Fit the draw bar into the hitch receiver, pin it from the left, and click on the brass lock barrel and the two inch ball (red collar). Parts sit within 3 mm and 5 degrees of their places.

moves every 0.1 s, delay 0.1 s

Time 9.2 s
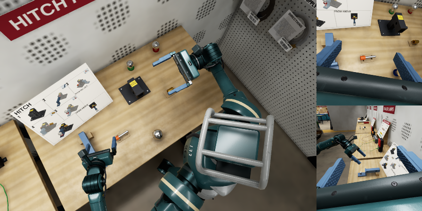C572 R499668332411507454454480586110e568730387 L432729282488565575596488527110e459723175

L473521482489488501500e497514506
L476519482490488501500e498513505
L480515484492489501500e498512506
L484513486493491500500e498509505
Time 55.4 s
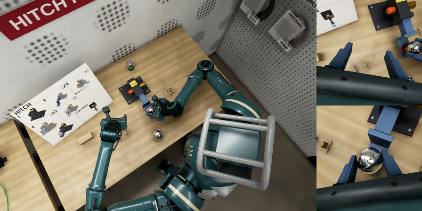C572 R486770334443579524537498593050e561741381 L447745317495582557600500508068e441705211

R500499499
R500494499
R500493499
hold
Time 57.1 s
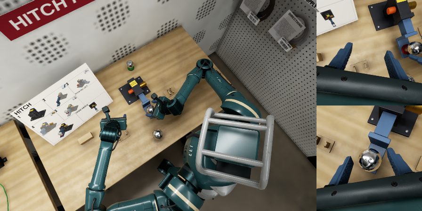C572 R488761335446581523537498593075e560735382 L446745317495582557600500508068e441705211

R526473533500500499504
R529482538
R526489535500500500500
R519494526e540492509
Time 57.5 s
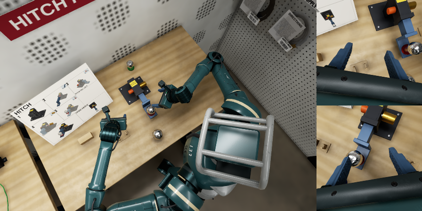C572 R497751346446581523537499593080e573731388 L446745317495582557600500508068e441705211

R512495516
R505497508
hold
hold
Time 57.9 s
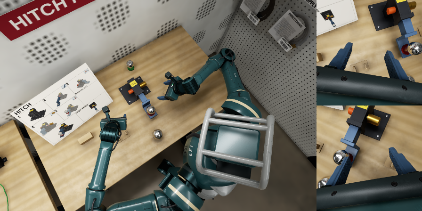C572 R503749354446581523537499593080e585728390 L446745317495582557600500508068e441705211

hold
hold
hold
hold
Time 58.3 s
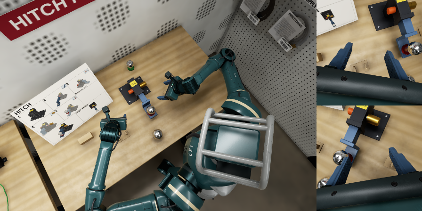C572 R503749354446581523537499593080e585728390 L446745317495582557600500508068e441705211

hold
hold
hold
hold
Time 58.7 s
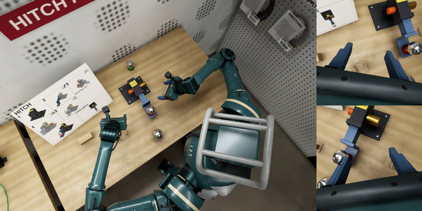C572 R503749354446581523537499593080e585728390 L446745317495582557600500508068e441705211

done
